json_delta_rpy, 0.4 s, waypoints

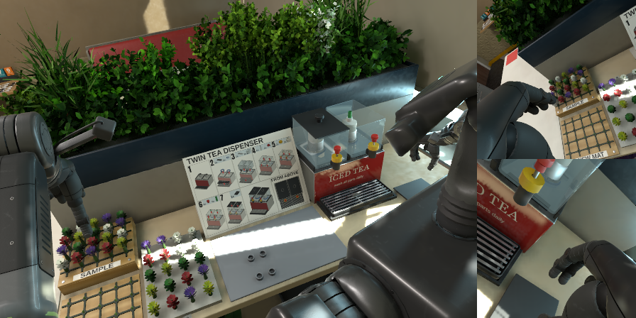R 337 -528 972, 1 0 -100, 98 -21 1, 45, tips 15 17 125, 24 77 125, 6 78 126, -10 41 66, -21 39 60. L 375 462 1314, 0 0 -100, -100 0 0, 96, tips 15 12 123, 21 -106 124, 4 -106 125, -13 -107 122, -28 -104 102. Base. Camera -143 393 1670, 74 -36 -56, -51 -85 -13

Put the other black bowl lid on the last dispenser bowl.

{"right": {"position": {"x": -30.5, "y": -33.0, "z": -101.8}, "rotation": {"roll": -0.1, "pitch": 0.1, "yaw": -0.1}, "grip": 0.48, "thumb": {"thumb_x": 0.1, "thumb_y": -0.2, "thumb_z": 0.0}, "index": {"index_x": 0.0, "index_y": 0.1, "index_z": 0.0}, "ring": {"ring_x": 0.0, "ring_y": 0.1, "ring_z": 0.0}, "little": {"little_x": -0.1, "little_y": 0.4, "little_z": -0.4}}, "left": {"position": {"x": 0.4, "y": -0.2, "z": -0.1}}, "base": {"forward": 0.1, "left": 0.0, "turn_left": 0.0}}
